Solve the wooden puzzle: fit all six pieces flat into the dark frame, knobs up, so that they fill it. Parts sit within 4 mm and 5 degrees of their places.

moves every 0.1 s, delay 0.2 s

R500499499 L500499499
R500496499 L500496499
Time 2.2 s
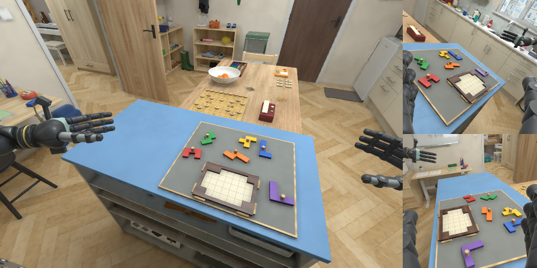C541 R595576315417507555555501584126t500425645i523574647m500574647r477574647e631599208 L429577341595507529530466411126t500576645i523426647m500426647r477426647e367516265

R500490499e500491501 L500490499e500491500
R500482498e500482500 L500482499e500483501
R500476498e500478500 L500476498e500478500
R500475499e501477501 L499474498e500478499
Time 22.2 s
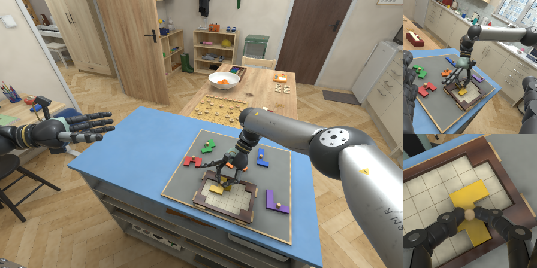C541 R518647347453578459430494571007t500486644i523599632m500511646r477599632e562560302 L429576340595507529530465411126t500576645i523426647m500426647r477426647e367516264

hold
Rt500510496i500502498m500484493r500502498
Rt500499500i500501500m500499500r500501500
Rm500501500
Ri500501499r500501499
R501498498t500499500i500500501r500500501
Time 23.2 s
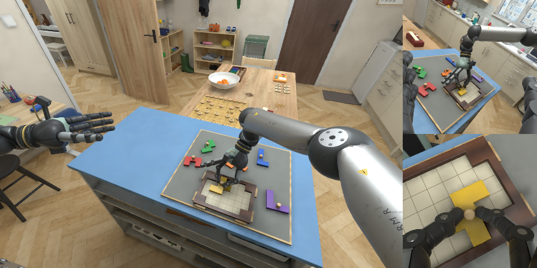C541 R518647347453578459430494571012t500483645i523599633m500513646r477599633e562559302 L429576340595507529530465411126t500576645i523426647m500426647r477426647e367516264

Rt500499500i500502499m500502500r500502499
R501498498t500499500i500503498m500503500r500503498
R501490498t500496500m500506500
R502482498t500492500m500509500
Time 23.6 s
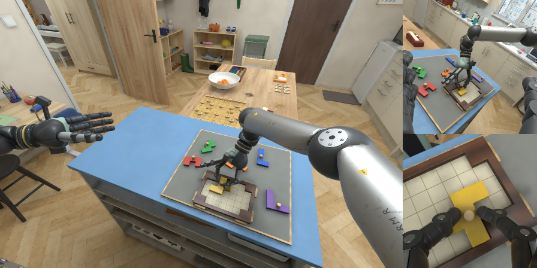C541 R518647347453578459430494571018t500481645i523600632m500516646r477600632e562559302 L429576340595507529530465411126t500576645i523426647m500426647r477426647e367516264

R505478496500502500500t500491500i500502498m500509500r500502498
R508478493500506501500m500507500
R516484490499511501500
R523491486499514501500e560503485
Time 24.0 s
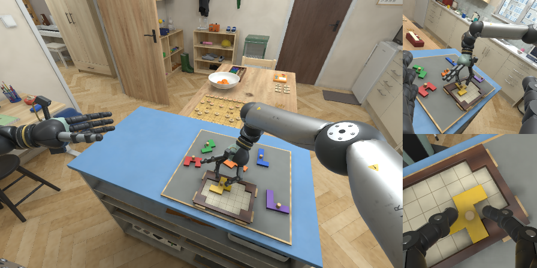C541 R519639347452578461431494572034t500474645i523602630m500525647r477602630e570554301 L429576340595507529530465411126t500576645i523426647m500426647r477426647e368516264

R525495485499516501500
R524497487500518501500t500499500
R522500488499519501500
R520499488499518501500
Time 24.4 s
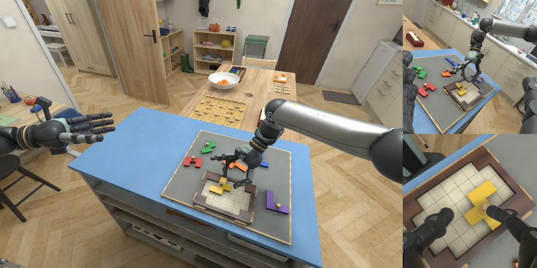C541 R528637342443577472449494586039t500471645i523603629m500528647r477603629e596559292 L429577340595507529530466411126t500576645i523426647m500426647r477426647e367516264

R519499488500518501500
R518499489500518501500
R518499489500518502500
R518499489500518502500
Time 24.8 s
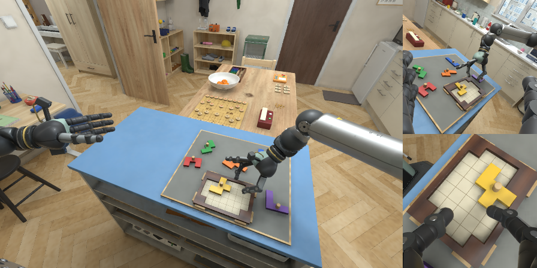C541 R537637338437577488475494597040t500471645i523603629m500528647r477603629e615566278 L429577341595507529530465411126t500576645i523426647m500426647r477426647e367516264

R518500489500518501500
R517500490500518501500
R517499490500518501500
R517499489500518502500
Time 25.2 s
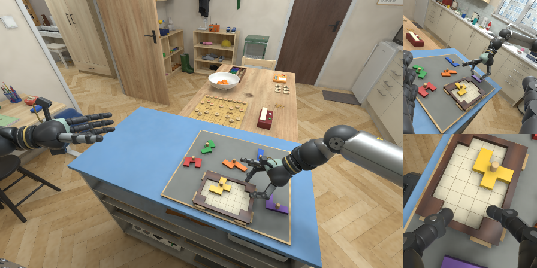C541 R544637334435576506502494600040t500471645i523603629m500528647r477603629e627571263 L429577341595507529530465411126t500576645i523426647m500426647r477426647e367516264

R518499489500519502500
R518499489500518501500e516499467
R518499488500518501500
R518500488500518501500
